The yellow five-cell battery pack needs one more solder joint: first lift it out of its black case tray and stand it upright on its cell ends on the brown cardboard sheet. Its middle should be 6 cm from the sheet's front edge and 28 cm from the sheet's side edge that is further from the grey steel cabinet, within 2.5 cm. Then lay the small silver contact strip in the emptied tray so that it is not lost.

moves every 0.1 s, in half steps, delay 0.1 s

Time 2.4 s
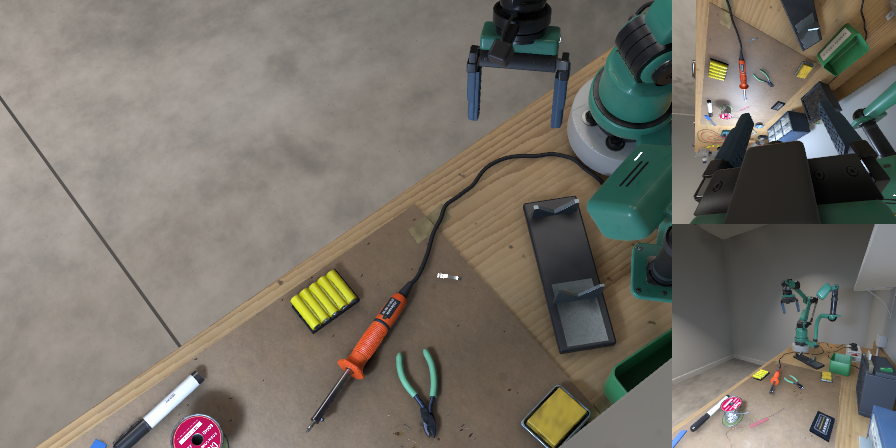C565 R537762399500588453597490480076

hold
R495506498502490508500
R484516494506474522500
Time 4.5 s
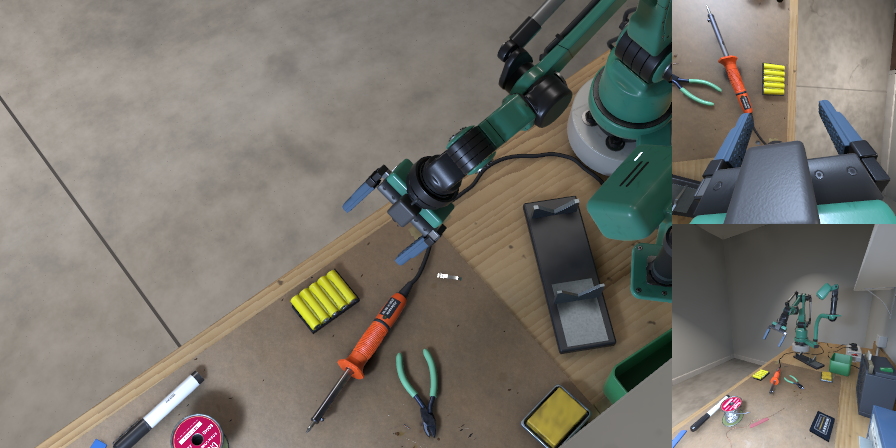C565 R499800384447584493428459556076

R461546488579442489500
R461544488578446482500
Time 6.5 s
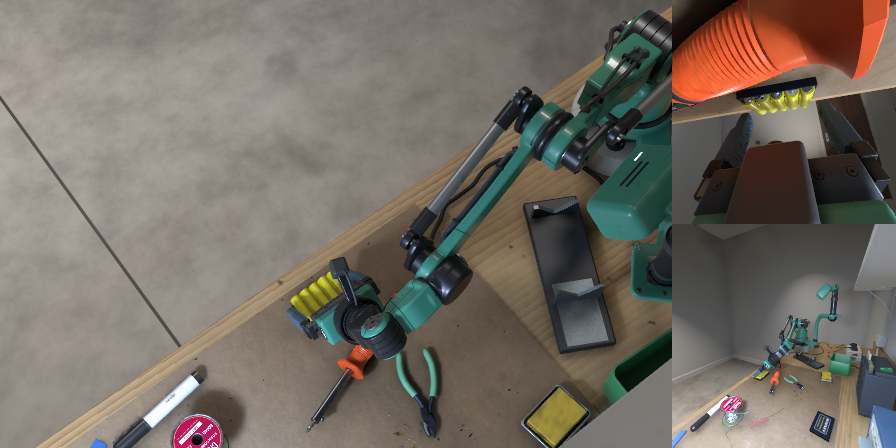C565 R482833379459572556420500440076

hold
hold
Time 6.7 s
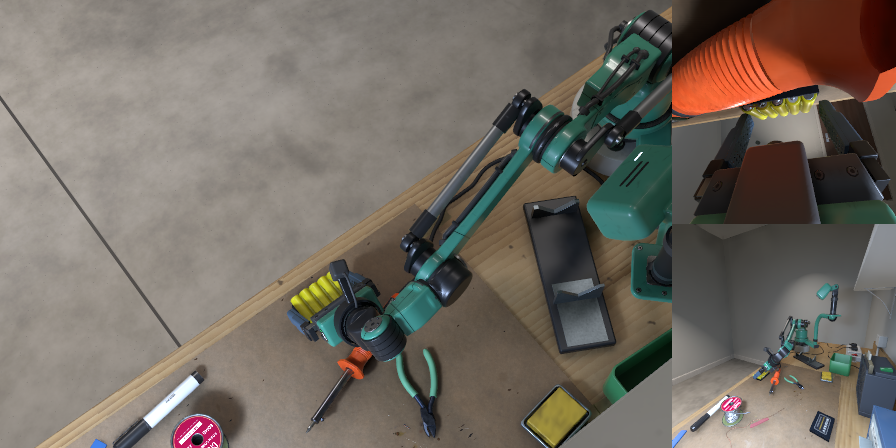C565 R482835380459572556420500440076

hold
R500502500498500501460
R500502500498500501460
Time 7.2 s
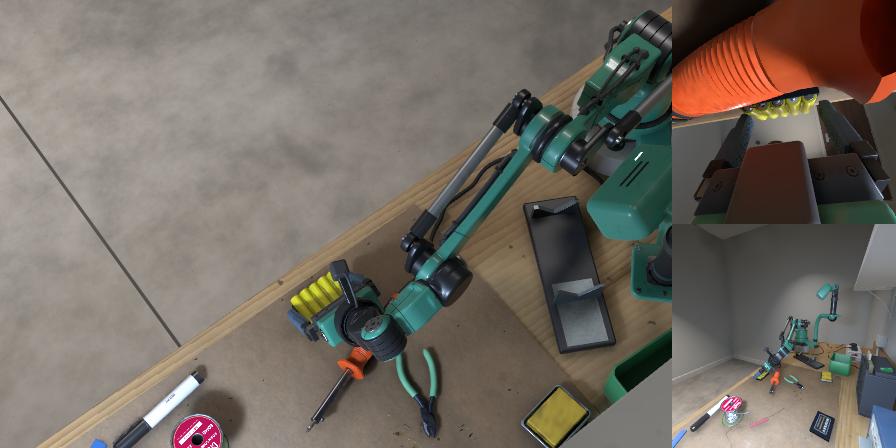C565 R482835380459572556420500440076

hold
R500502500498500501460
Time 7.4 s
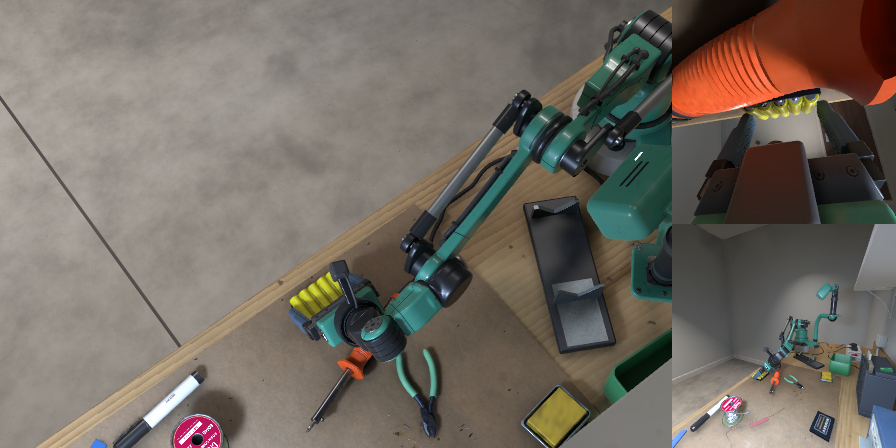C565 R482834380459572556420501440070

R500502500498500501490
R500502500500500500490
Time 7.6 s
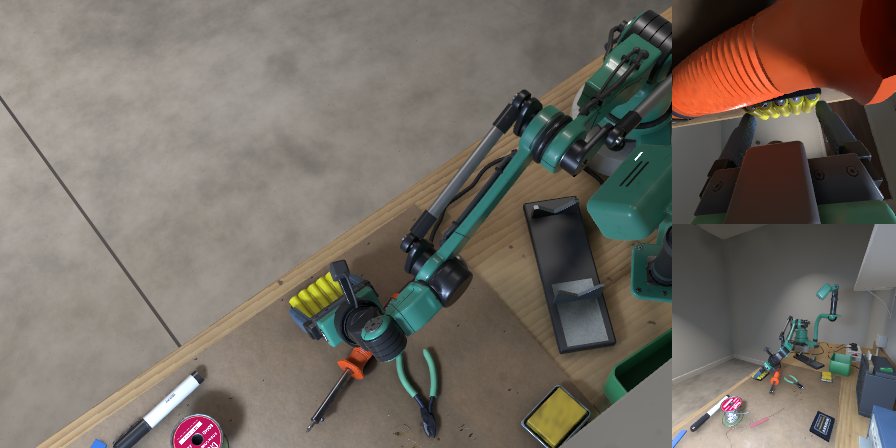C565 R482834380459572556420500440069

R500502500500500500490
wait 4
R500488500
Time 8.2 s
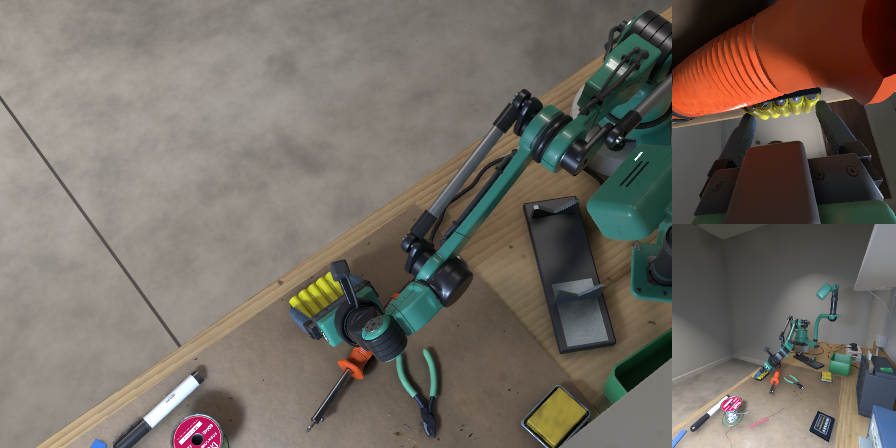C565 R482834380458572556420500440069

R500474500
R500464500
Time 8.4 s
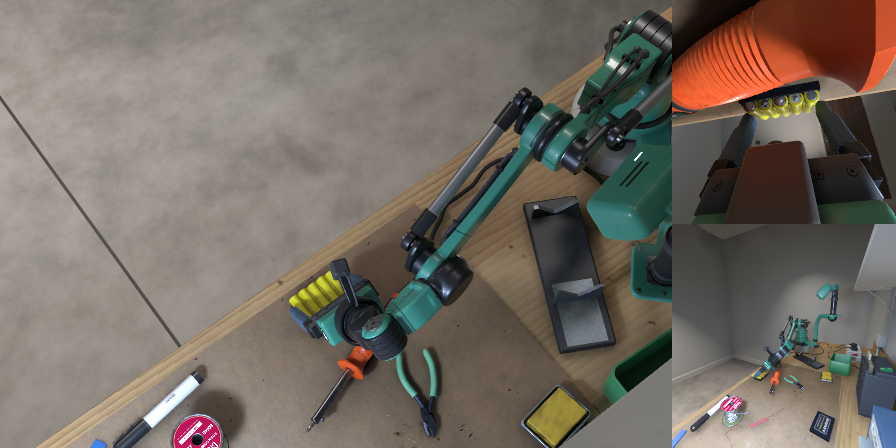C565 R482833380459572556420500440069

R500466500
R500478500
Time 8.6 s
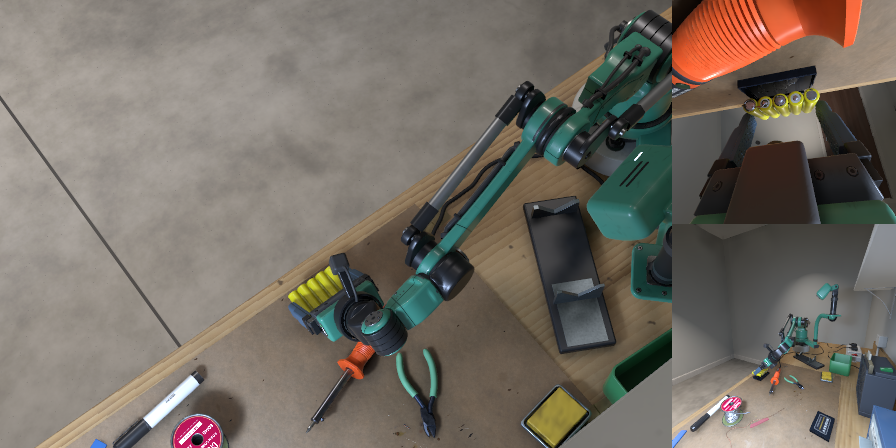C565 R482829380459572556420500440069

hold
hold
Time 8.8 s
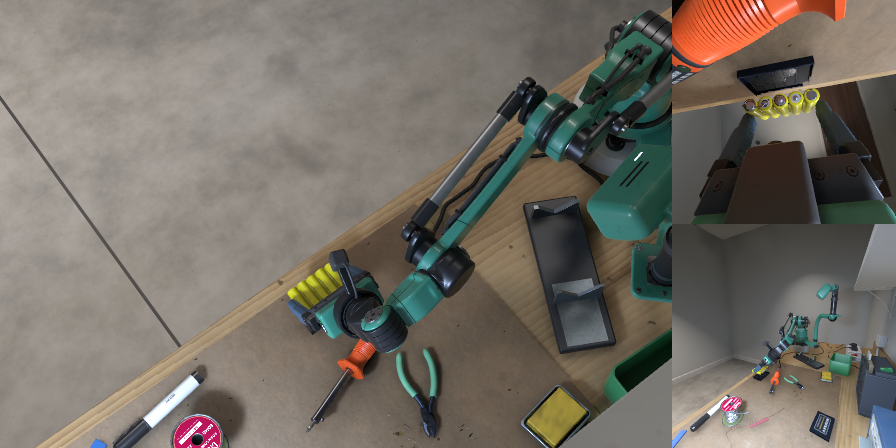C565 R482827380459572556420500440069

hold
R496496495487498504500
R491494491472498511500
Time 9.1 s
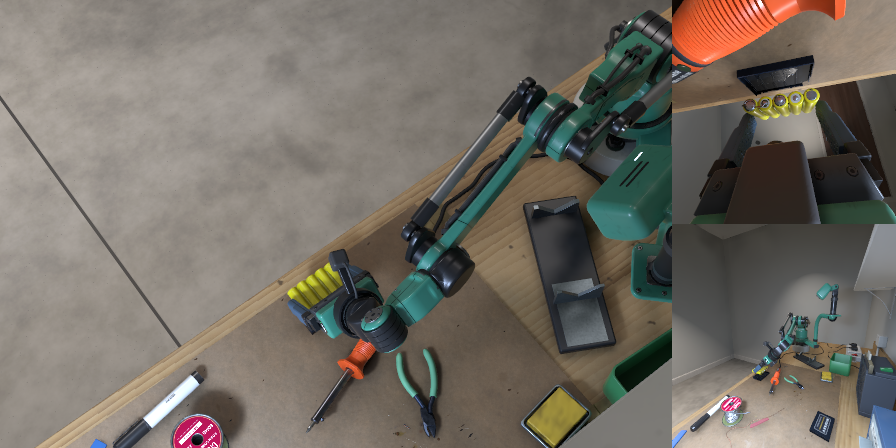C565 R482827380458572556420500440069

R489490486458500518500
R487486482448500521500
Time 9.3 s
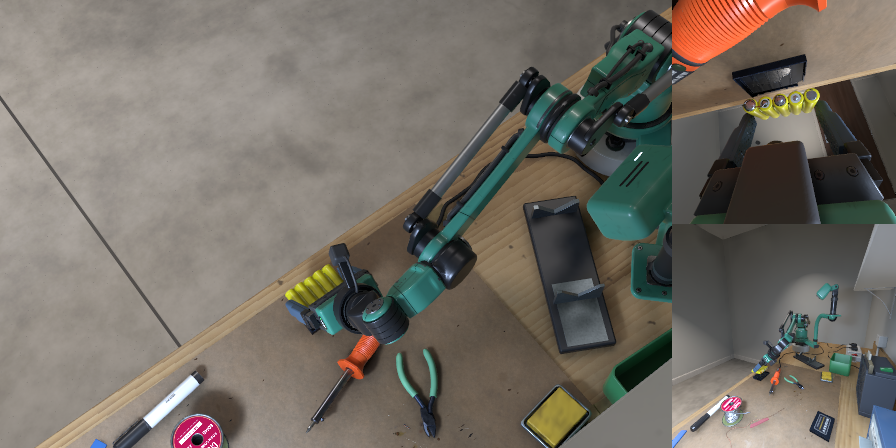C565 R481827379455575548420491440069

R486484480443502521500
R484484481441506520500
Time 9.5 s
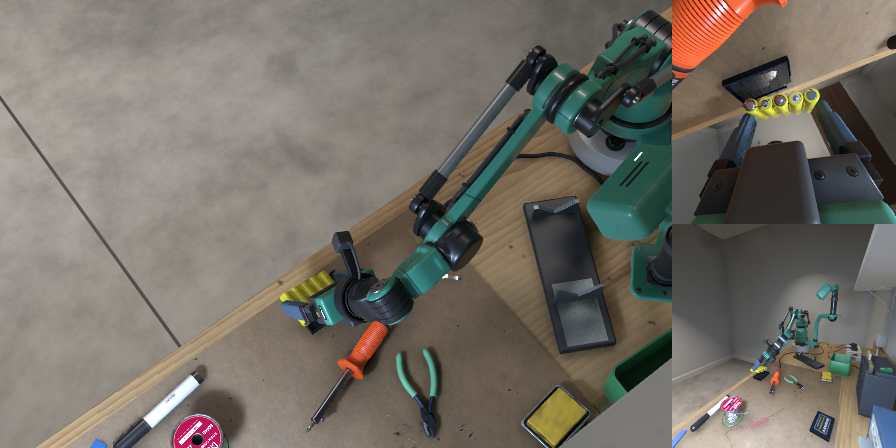C565 R480825377449579533422474444069

R484484481440508518500
R487484482441510515500
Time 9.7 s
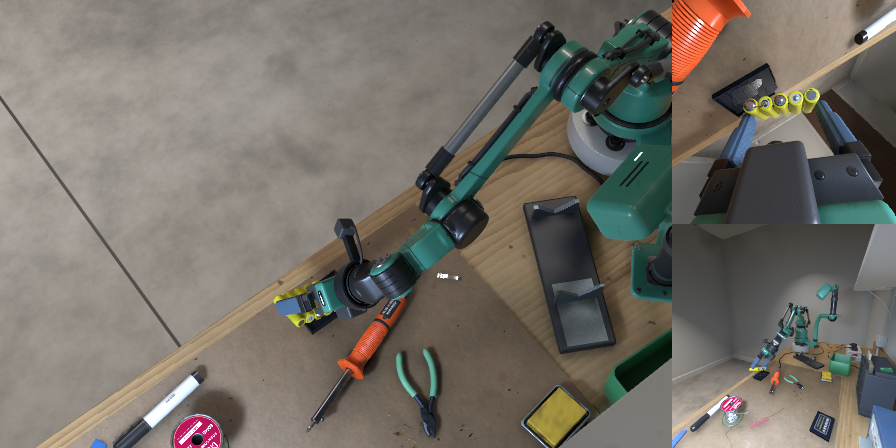C565 R478823375444581516423456454069

R487486482440514513500
R485488483440518509500
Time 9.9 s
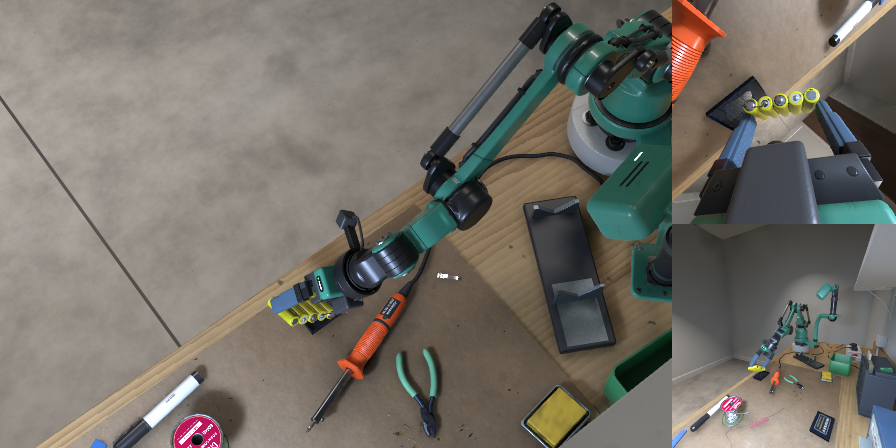C565 R476822373439579500425442468069

R485490483440520504500
R486494485442522499500
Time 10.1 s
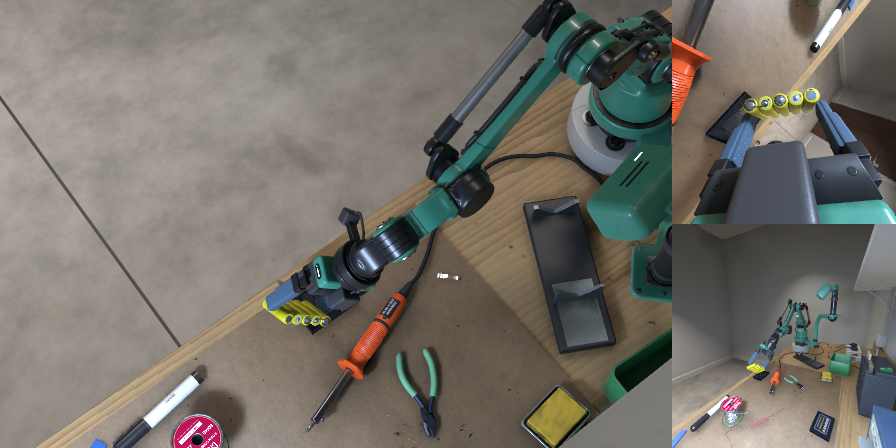C565 R475820371436576487426435487069

R488498484446526493500
R486502485447528486500
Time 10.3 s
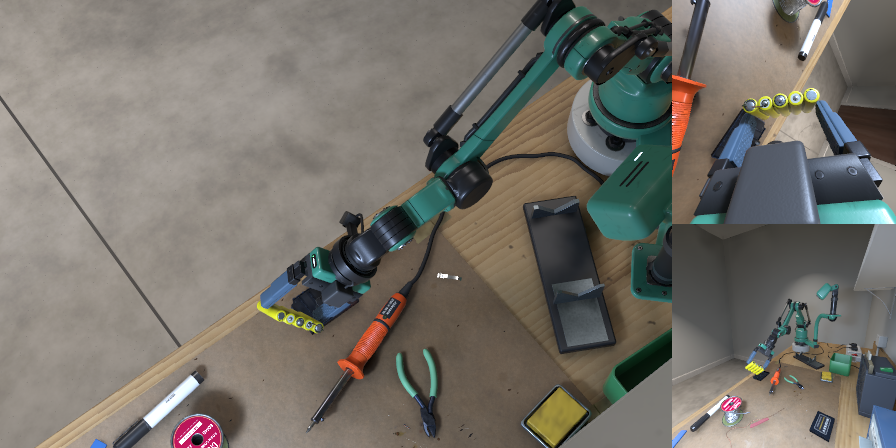C565 R473820369434571475425434508069

R486508485450530480500
R487514486454530473500
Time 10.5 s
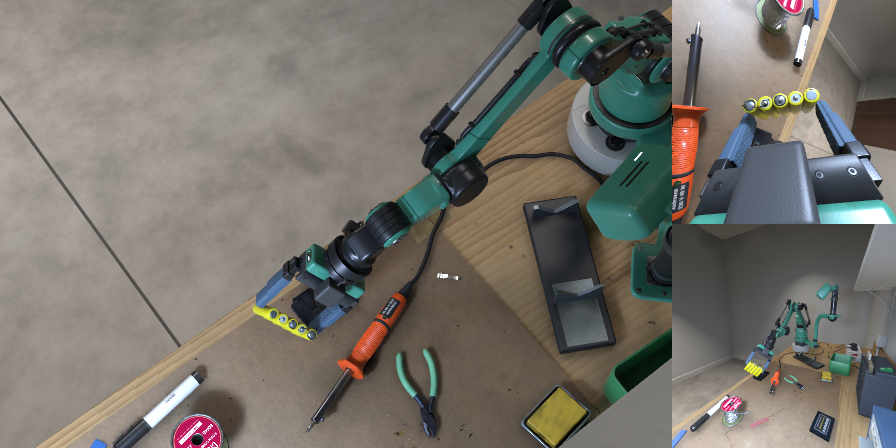C565 R472820367435569468424442530069

R489518486456530468500
R489520487459530466500
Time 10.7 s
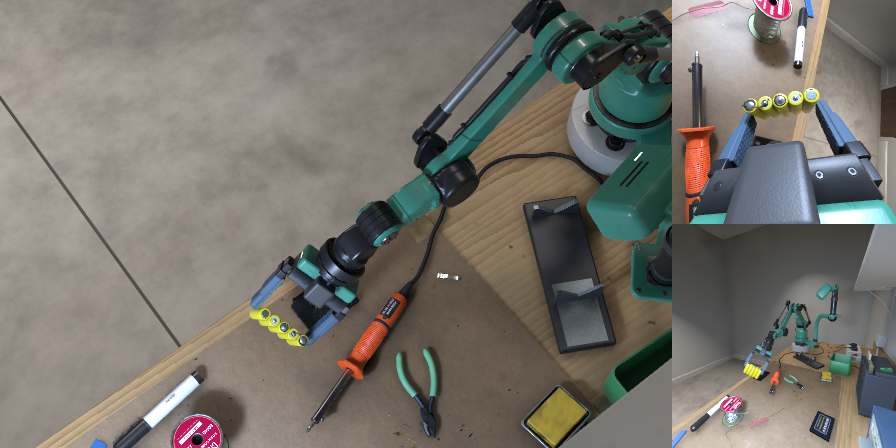C565 R470821366438569463424456547069

R490518489467524474500
R493518490474520479500
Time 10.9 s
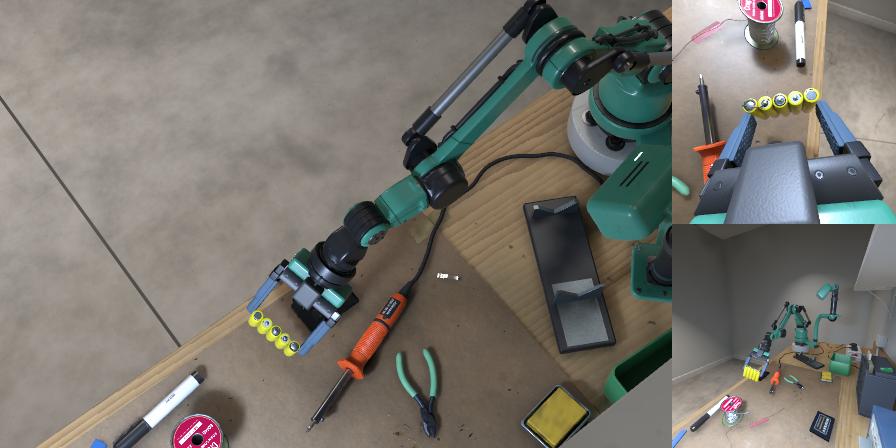C565 R469824364442571459425475562069

R495522494479516484500
R496528495481512487500
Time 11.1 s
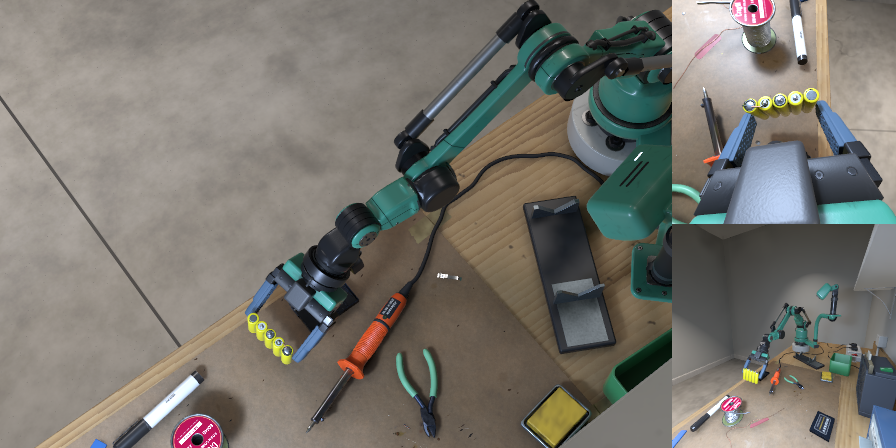C565 R468826363445571456429487569069

R499526498488508493500
R500522500494504496500
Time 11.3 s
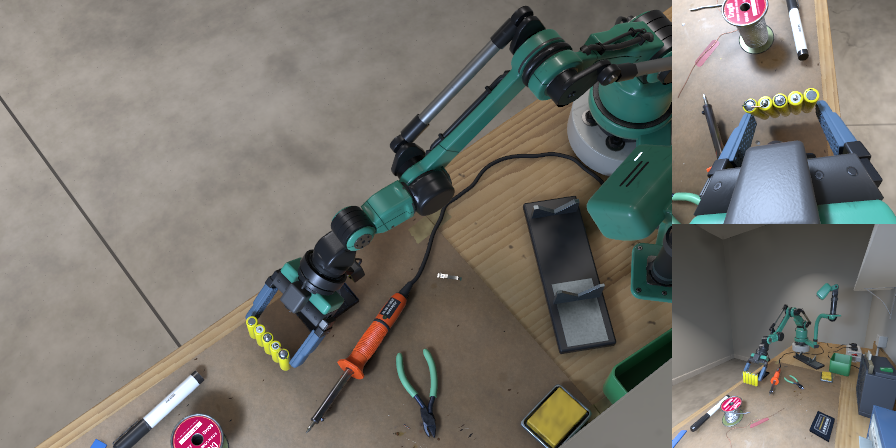C565 R468829362446570453432497573069

R500516500497502499500
R500514500
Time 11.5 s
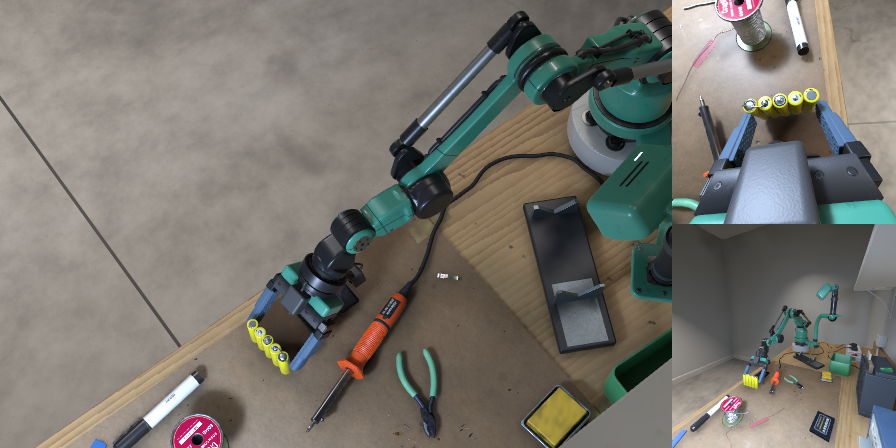C565 R468831362447570453433500575069

hold
hold
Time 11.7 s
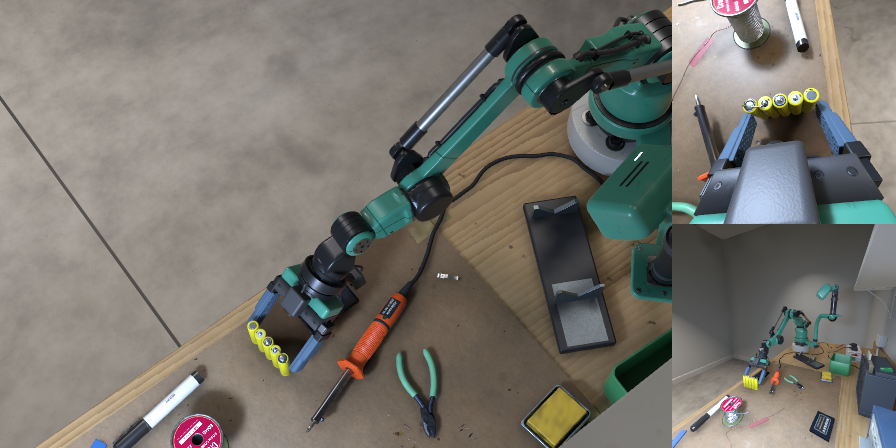C565 R467833362446570452434500575069

hold
R500502500500500500510
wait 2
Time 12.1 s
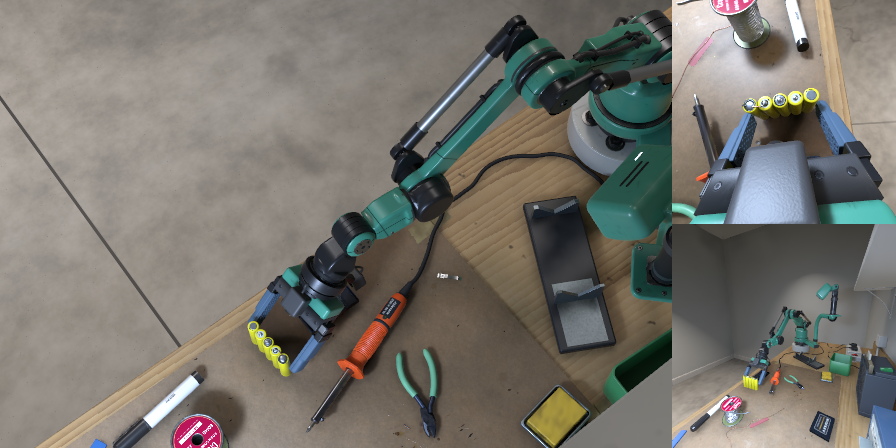C565 R467833362446569452434500575069

hold
hold
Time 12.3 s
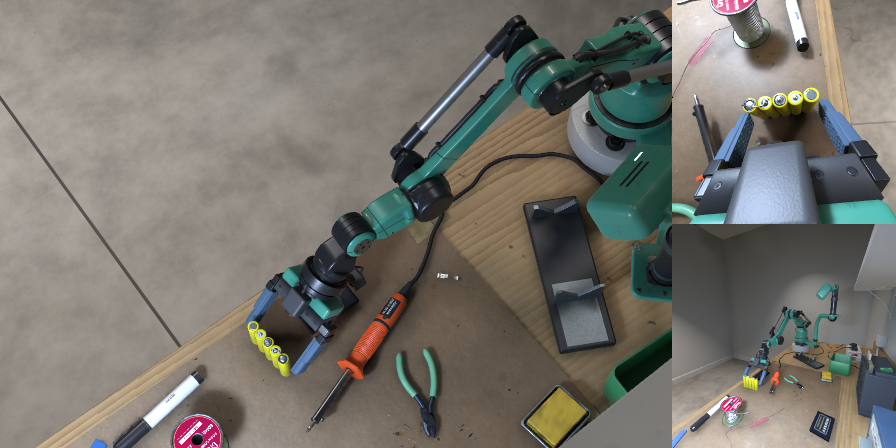C565 R467833362446569452434500575076

hold
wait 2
R511482510
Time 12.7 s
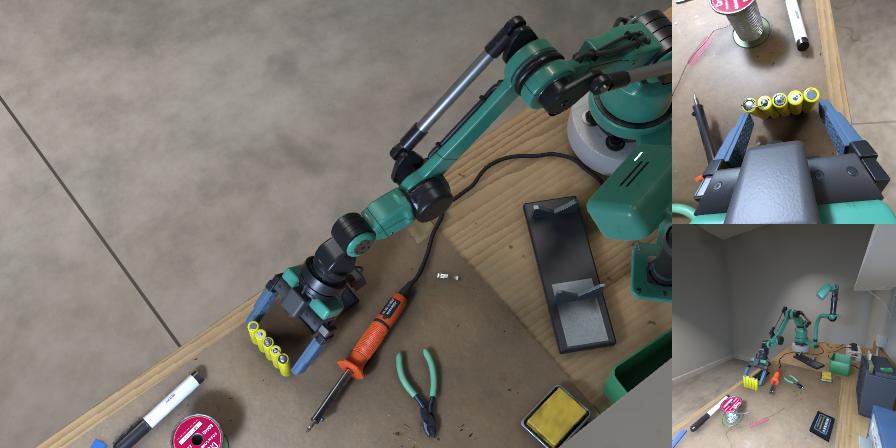C565 R467833362446569452434500575076

R527464520499504498493
R549454532498514492500
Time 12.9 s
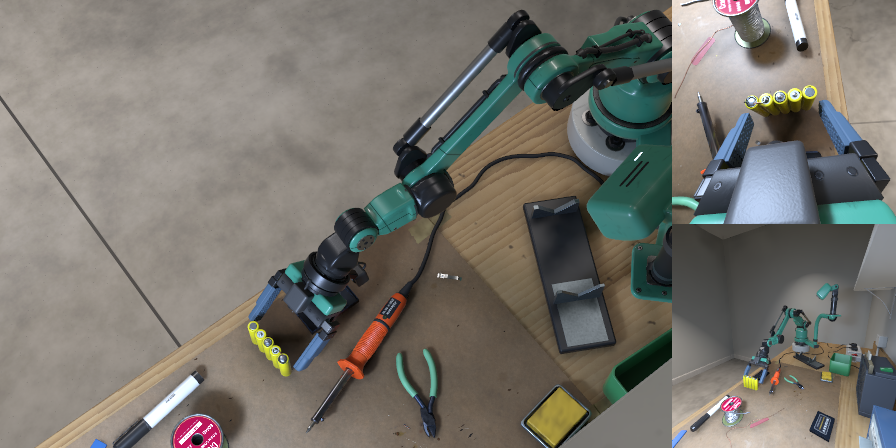C565 R469830364446569453434500575076

R567452539498524486482
R584456540496534482500
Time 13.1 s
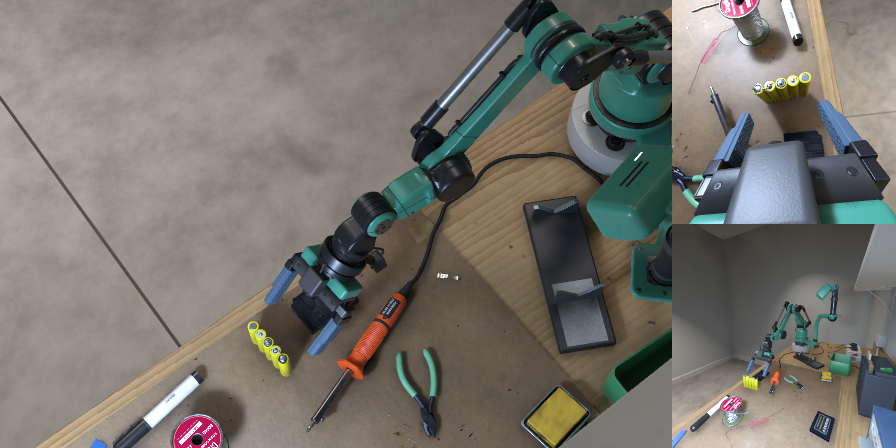C565 R476825368446571456439503580076

R590466539496540482470
R600478541499544479500
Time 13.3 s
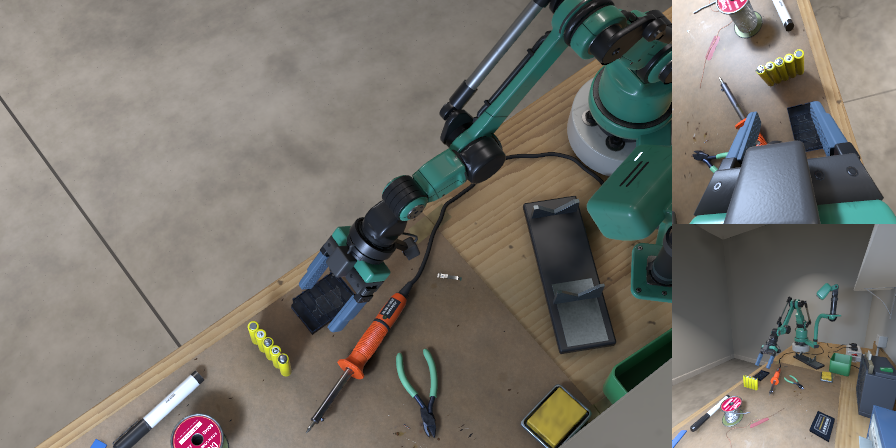C565 R485821372445574462451508587048

R602492542502548477488
R603508544508550476500
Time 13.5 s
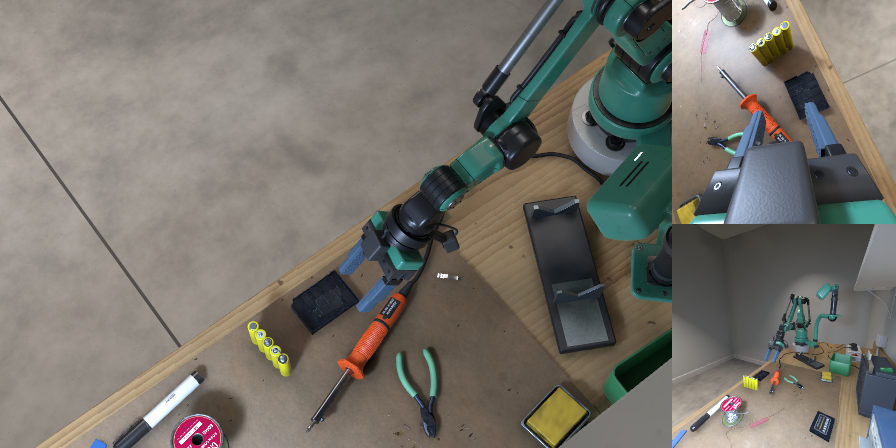C565 R496819376446579471467512594036

R600522545516552479491
R591534541518550487500
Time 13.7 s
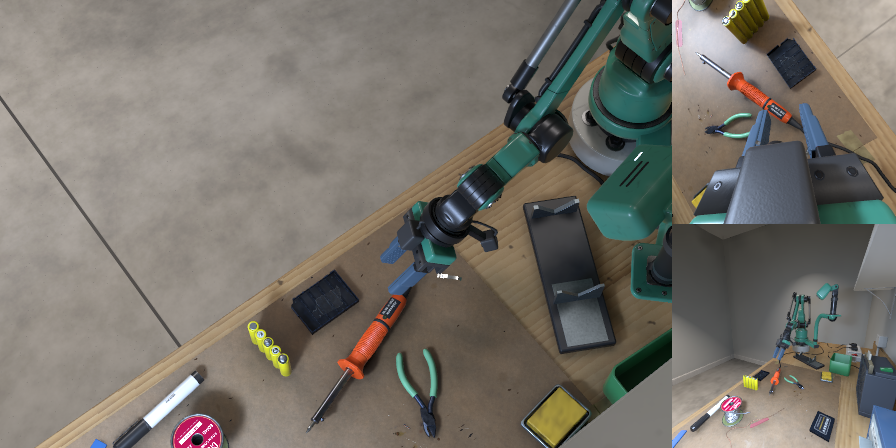C565 R507820381448584484486510598025

R577544536517546494500
R546546522513530498500
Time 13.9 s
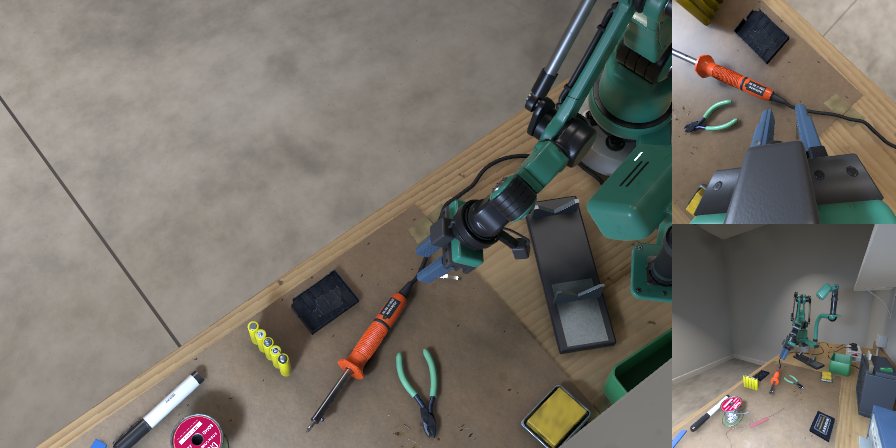C565 R516824386450587499504504600025

R517540507504514500500
R503526501
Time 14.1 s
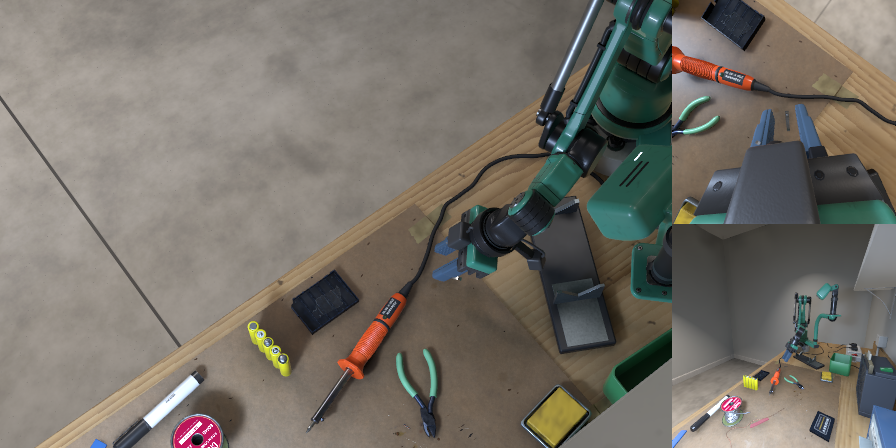C565 R520829388450586507514500599025

hold
hold
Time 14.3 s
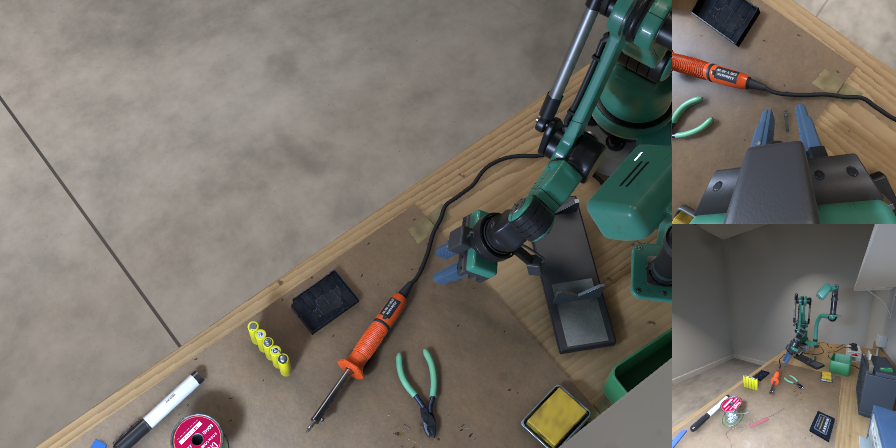C565 R520831388450586507515500599025

hold
R501510497
R503520496
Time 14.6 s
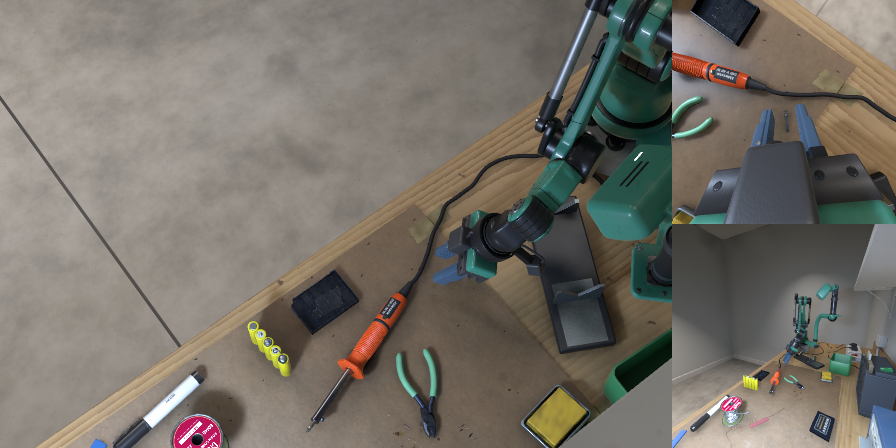C565 R520832387450587507514500599025

R503520496
R501516497
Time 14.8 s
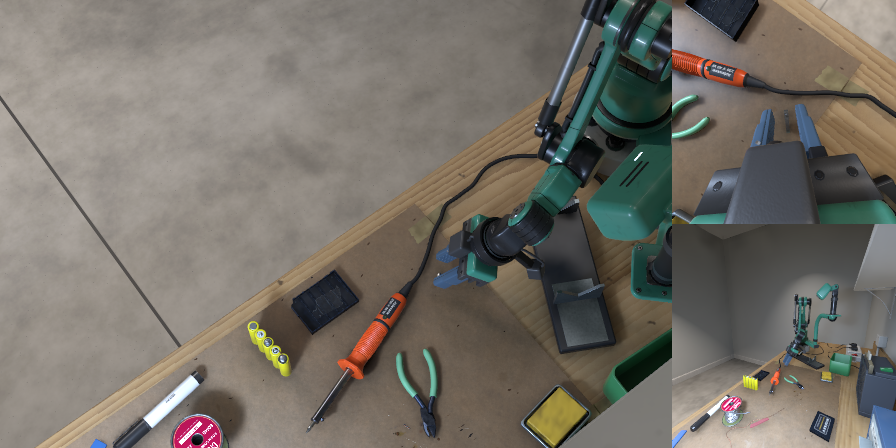C565 R521834387450587507514500599025

R500514500
R500512500
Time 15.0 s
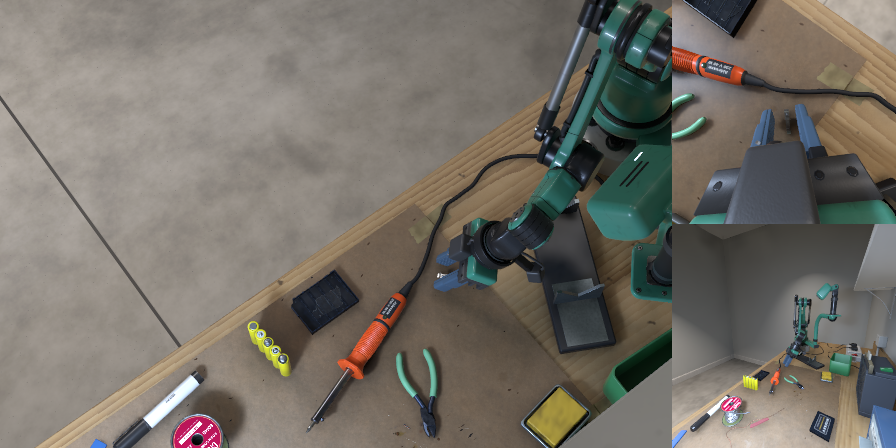C565 R521836387450587507514500599025

hold
hold
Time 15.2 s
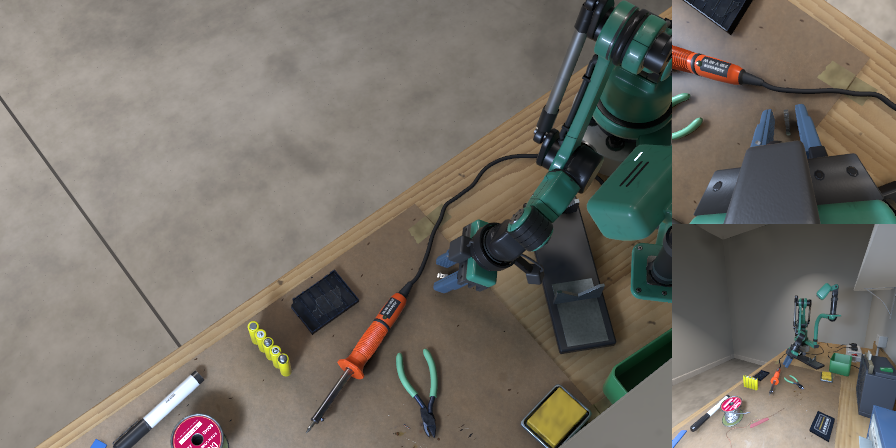C565 R521837387450587507514500599025

hold
R500502500
hold
hold
R500502500500502500475
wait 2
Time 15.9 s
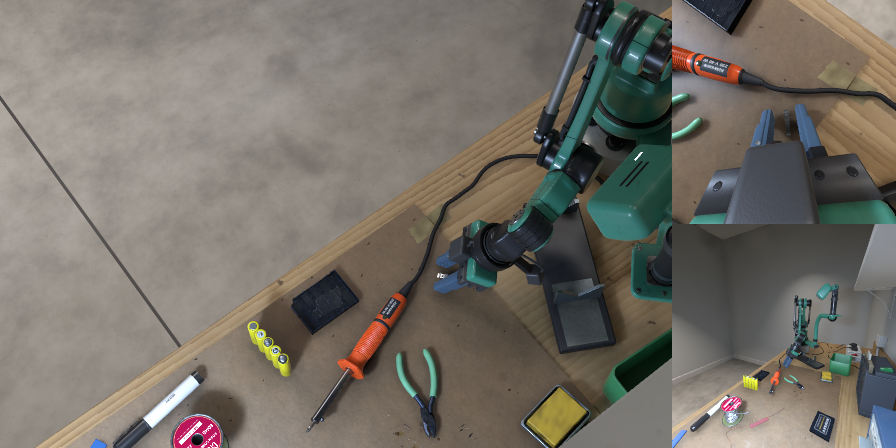C565 R521837387450586507515500599025

hold
hold
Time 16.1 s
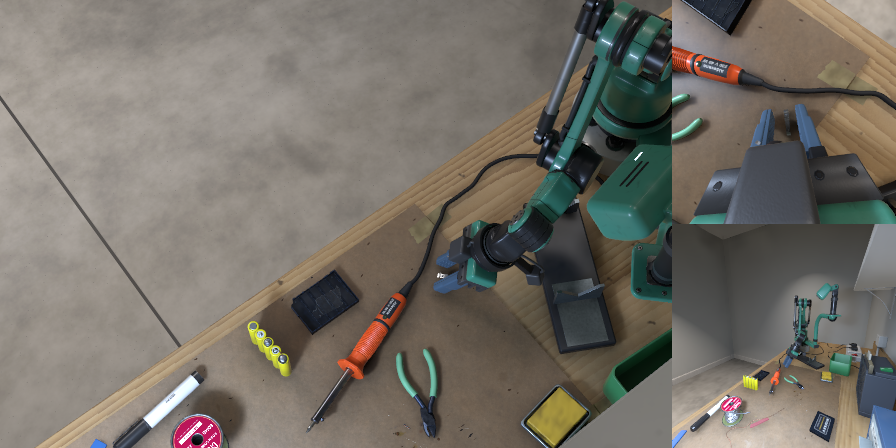C565 R521837387450586507515500599022

hold
hold
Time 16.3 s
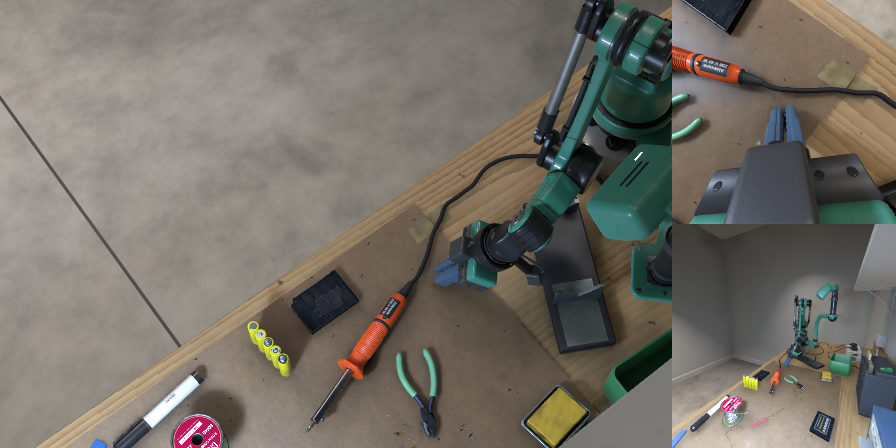C565 R521837387450586507515500599004

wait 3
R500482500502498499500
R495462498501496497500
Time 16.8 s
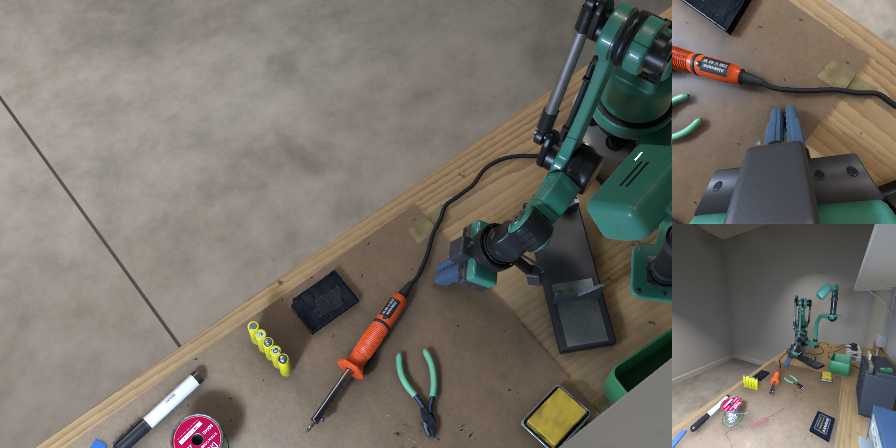C565 R521837387450587507515500599004

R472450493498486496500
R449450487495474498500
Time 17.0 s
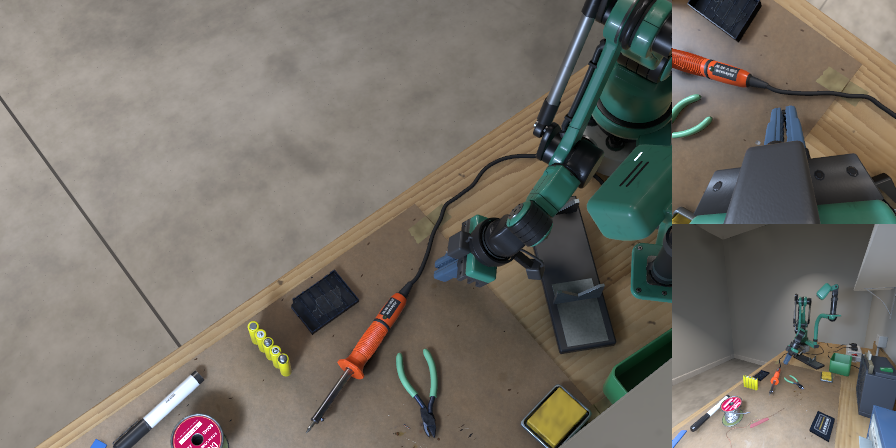C565 R519831386452587506512500599004

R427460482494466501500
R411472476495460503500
